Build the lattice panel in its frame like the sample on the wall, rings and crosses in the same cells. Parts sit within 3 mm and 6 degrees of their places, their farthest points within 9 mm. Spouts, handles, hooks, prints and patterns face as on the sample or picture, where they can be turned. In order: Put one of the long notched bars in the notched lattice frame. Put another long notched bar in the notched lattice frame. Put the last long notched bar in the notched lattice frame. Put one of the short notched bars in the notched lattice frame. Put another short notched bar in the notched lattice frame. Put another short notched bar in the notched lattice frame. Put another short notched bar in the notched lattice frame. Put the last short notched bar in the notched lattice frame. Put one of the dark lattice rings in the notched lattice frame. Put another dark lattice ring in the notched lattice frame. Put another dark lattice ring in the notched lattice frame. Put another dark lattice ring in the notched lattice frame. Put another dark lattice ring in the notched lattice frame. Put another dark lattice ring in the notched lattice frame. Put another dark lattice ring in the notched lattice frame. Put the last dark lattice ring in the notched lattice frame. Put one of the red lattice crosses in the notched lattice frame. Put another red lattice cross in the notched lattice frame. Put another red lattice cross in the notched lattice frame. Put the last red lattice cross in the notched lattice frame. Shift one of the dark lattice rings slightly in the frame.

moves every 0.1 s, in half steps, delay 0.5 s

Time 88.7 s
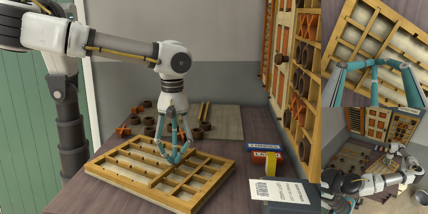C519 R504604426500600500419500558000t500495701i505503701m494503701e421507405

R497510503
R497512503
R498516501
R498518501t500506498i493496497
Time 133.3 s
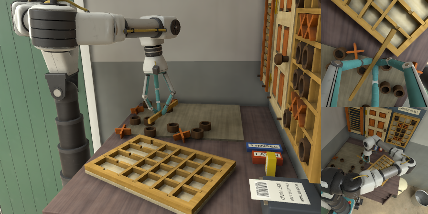C519 R493589484506600502411504546005t500488699i505505698m495505698e438510414

R429526408500510500500e361502483
R440550425500508500500
R456568445499508498500
R475566469
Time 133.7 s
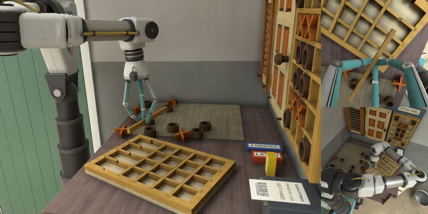C519 R479590465507600502416505554005t500488699i505505698m495505698e414509403

R488554489
R496530498
R500512503500500500500
hold
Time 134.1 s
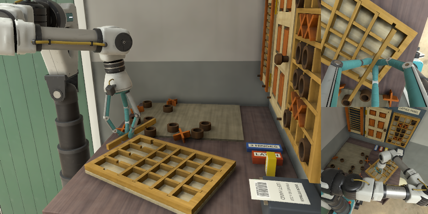C519 R468596449508600502419505558005t500488699i505505698m495505698e390509400

hold
hold
R498500504
R498504504498500501500
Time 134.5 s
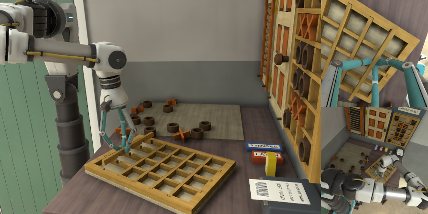C519 R466605446509600502420506560005t500488699i505505698m495505698e387509400

R498510504
R498514504
R498512504
R498510501
R500506503
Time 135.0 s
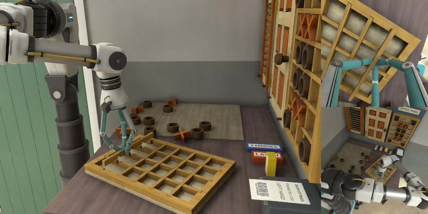C519 R466605446508600502420506560005t500488699i505505698m495505698e387510400

R500506503
R498504504
hold
hold
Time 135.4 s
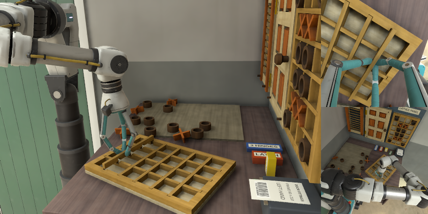C519 R465608446508600501420505560005t500488699i505505698m495505698e388510400

hold
Rt500505498i496496498m504496498
Rt500499500i500500501m500500501
Ri501500500m499500500
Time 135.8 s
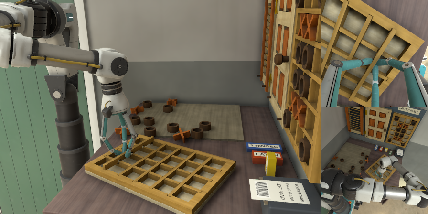C519 R466609446508600501420506560005t500488699i505506698m495506698e389510400

Rt500499500i502501500m499501500
Rt500499500m498501499
hold
R498496504t500496500i505502500m494502500
R498494504t500495500i507503501m493502501
R497486505i507502501m493502501
R497476503t500500501i505501501m496501501
R503470507498500504500t500501501m497501501
R517468517498500510500
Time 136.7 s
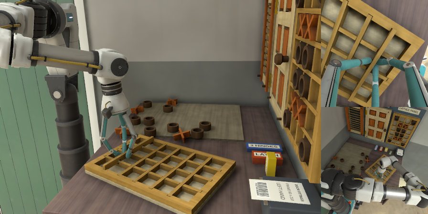C519 R465609446508600501420506560011t500485699i507507698m492507698e389510400

R528474526497500512500t500504500i497497501m503498501
R533484528499500511500t500506499m504497500e565502504
R523494522t500506500i496497500m504497500
R510498512500500503500t500505500i494497500m505497500
